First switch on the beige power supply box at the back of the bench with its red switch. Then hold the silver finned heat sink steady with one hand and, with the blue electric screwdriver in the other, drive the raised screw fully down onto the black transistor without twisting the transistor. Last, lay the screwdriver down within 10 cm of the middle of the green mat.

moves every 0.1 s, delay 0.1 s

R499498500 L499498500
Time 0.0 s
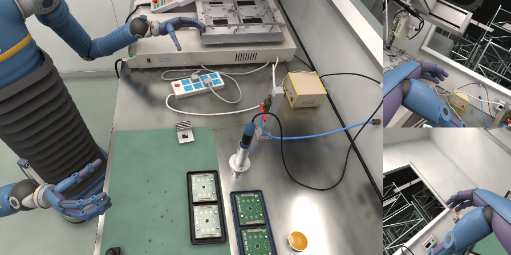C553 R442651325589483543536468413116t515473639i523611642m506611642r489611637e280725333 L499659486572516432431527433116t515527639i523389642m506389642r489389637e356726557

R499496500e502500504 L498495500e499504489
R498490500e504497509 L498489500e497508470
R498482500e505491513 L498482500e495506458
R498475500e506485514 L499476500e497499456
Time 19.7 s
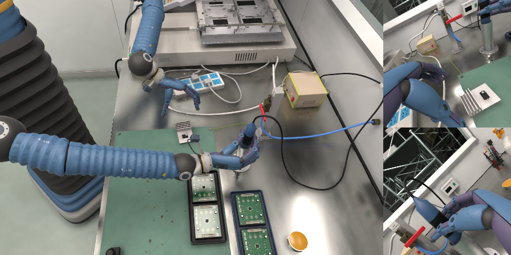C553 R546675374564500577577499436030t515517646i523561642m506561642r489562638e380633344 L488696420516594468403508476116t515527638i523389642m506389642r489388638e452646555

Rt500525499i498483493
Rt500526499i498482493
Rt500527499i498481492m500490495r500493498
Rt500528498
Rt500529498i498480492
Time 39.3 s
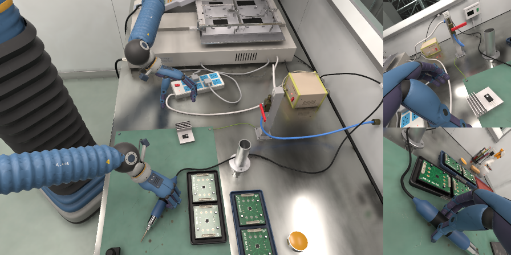C553 R477713339501600500591499459039t514515645i523568643m506568643r490569639e357599301 L487686423516594468403508476104t515518641i523399642m506399642r490399638e453641558

Rt501484497i500509499m500509499r500509499
Rt501484497i500508499m500508499r500509500
Rt500490498i500508500m500509500r500509500
Ri500507500m500508500r500508500
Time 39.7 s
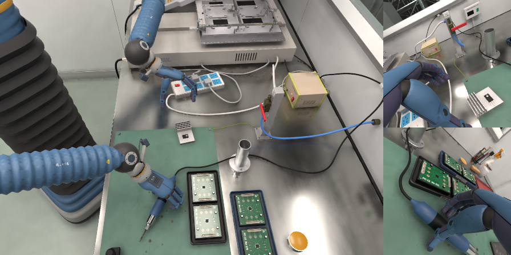C553 R477713339501600500591499459066t515499642i523580642m506579642r490580637e357599301 L487686423516594468403508476104t515518641i523399642m506399642r490399638e453641558

Rt499500500
Rt500502500
hold
hold
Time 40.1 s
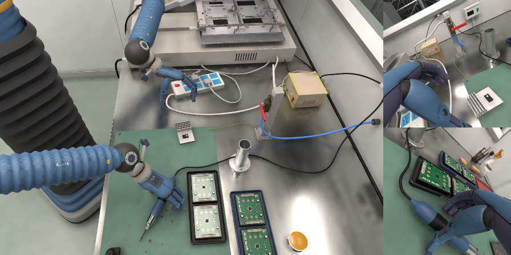C553 R477713339501600500591499459077t515495642i523586642m506587642r490587637e357599301 L487686423516594468403508476104t515518641i523399642m506399642r490399638e453641558

hold
R499493500
R499483500
R499469500e500481497
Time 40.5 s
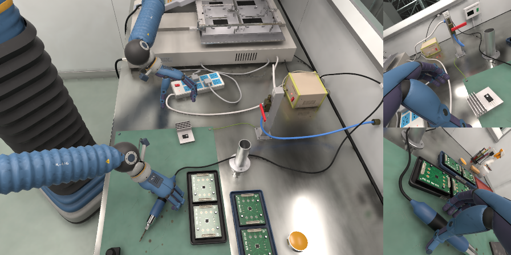C553 R477711339501600500591499459075t515497642i523586642m506587642r490588637e357598300 L487686423516594468403508476104t515518641i523399642m506399642r490399638e453641558

R498456500e499472495
R498452500e498470495
R498456500e499473497
R499464500e500478499
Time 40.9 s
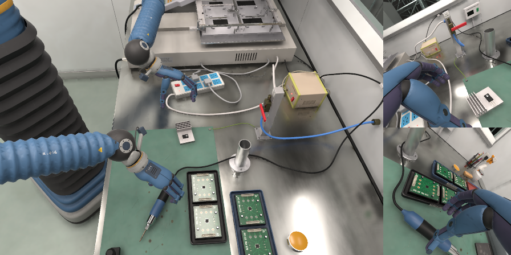C553 R477693340501600500591499459075t515497642i523586642m506587642r490588637e355586297 L486686423516593468403508476104t515518641i523399642m506399642r490399638e453641558

R499473500e499486499
R499483500
hold
R499496499
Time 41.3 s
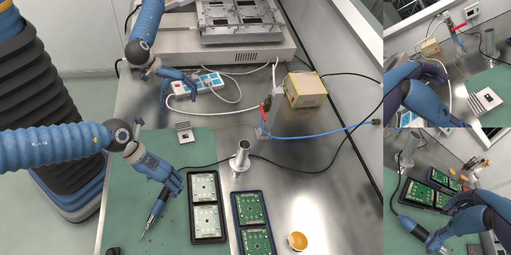C553 R477686340501600500591499459075t515497642i523586642m506587642r490588637e354581296 L487686423516594468403508476104t515518641i523399642m506399642r490399638e453641558

hold
hold
hold
hold
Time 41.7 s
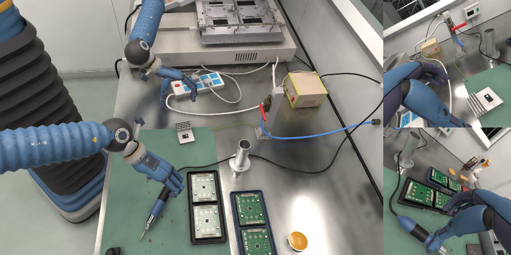C553 R477686339501600500591499459075t515497642i523586642m506587642r490588637e354581296 L487686423516594468403508476104t515518641i523399642m506399642r490399638e453641558

hold
hold
hold
hold
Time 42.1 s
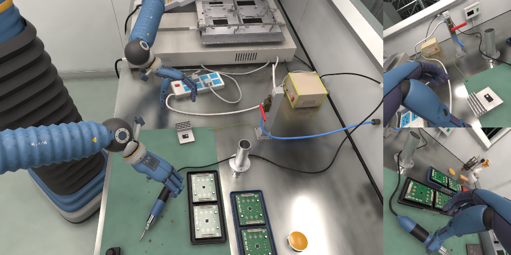C553 R477686339501600500591499459075t515497642i523586642m506587642r490588637e354581296 L487686423516594468403508476104t515518641i523399642m506399642r490399638e453641558

done
